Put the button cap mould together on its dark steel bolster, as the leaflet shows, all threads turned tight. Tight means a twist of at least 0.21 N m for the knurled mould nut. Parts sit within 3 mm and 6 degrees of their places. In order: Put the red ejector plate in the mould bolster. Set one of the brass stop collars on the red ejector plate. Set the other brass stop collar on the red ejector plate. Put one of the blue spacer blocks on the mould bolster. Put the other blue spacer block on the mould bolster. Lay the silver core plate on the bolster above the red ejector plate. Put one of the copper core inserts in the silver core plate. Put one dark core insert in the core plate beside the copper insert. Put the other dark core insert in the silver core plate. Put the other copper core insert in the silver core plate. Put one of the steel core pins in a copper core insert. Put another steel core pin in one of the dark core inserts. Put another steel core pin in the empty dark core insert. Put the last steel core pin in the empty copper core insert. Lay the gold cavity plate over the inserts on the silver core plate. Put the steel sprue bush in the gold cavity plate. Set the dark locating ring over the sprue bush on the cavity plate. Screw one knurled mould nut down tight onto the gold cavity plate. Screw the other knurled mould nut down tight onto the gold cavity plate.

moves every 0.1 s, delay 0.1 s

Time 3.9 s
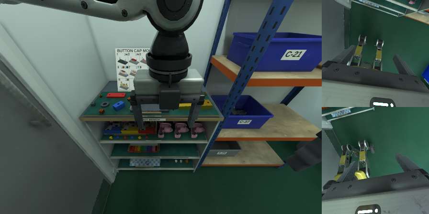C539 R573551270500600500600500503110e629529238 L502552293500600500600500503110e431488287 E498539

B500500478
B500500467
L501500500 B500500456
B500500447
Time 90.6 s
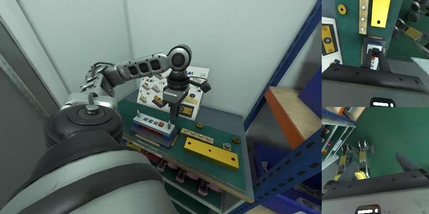C535 R573553185500600500553500415110e573531120 L510570331500600500448500414020e442535344 E558535

L464514519508497503500
L482525511508498503500
L494527506508500503500
L498521503507500502500
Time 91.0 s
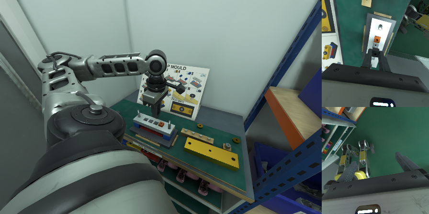C535 R573553185500600500553500415110e573531120 L494576339497599510453507412020e424526332 E558535

L500512501
L500504500
hold
L500499500501500500500
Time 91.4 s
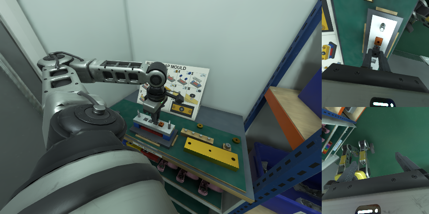C535 R573553185500600500553500415110e573531120 L494582340495599516452512413020e424526332 E558535

hold
hold
L500503500
L500506500
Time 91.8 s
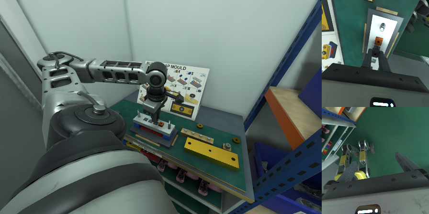C535 R573553185500600500553500415110e573531120 L494582340495598517452512413020e424526332 E558535

L500506500
L500504499
L501502497
L501501497499500500500
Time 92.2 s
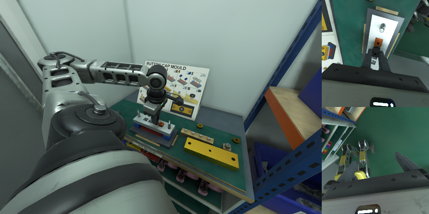C535 R573553185500600500553500415110e573531120 L494584340495598517452512413020e425526332 E558535

L501501498495500499500e497503499
L500502500491500497500
L500503501489500496500
L500504501489500497500
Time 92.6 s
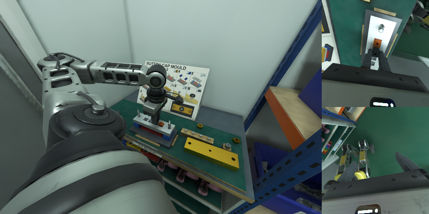C535 R573553185500600500553500415110e573531120 L494585339497599510453507412020e424526332 E558535

L500504501493500498500
L500504501
L500504501
hold
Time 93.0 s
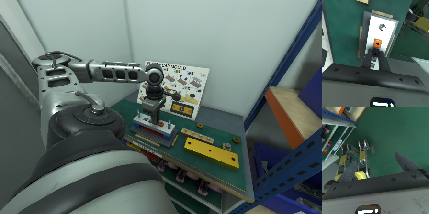C535 R573553185500600500553500415110e573531120 L494586340500600500453500412020e423525331 E558535

hold
hold
L500505500
L500508500
L500511500
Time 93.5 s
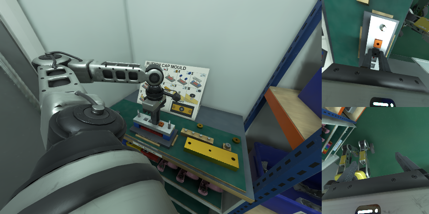C535 R573553185500600500553500415110e573531120 L494586340500600500453500412020e423525331 E558535

L500512500
L500510500
hold
L500506500
L499502500
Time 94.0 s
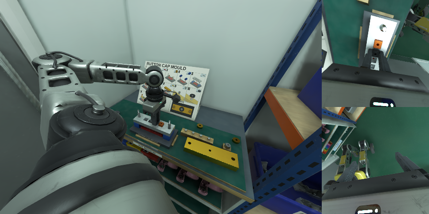C535 R573553185500600500553500415110e573531121 L494587340500600500453500412020e423525331 E558535

L500501500
hold
hold
hold
L500501500500500500510
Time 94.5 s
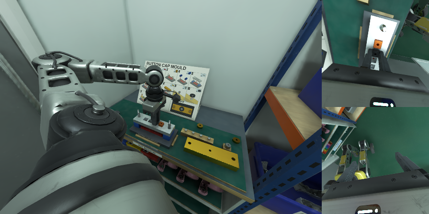C535 R573553185500600500553500415110e573531120 L494587340500600500453500412020e423525331 E558535

hold
hold
hold
L500498500
L499487500
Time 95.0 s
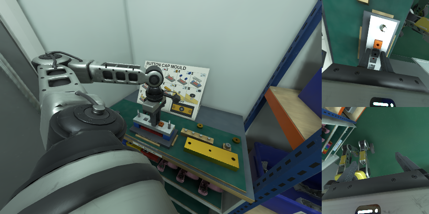C535 R573553185500600500553500415110e573531120 L494587340500600500453500412030e423525331 E558535

L497475502500498500500
L489469506500487500500
L479470512500474500500
L469481518500462500500e481491477
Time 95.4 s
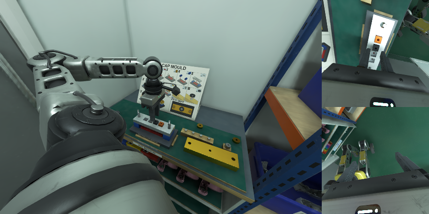C535 R573553185500600500553500415110e573531120 L492579341500600500460500408030e421524329 E558535

L463493522500453500500e480490473
L459500523499450500500e482488472
L458501523500450500500e486488474
L459504523500449500500e489488477
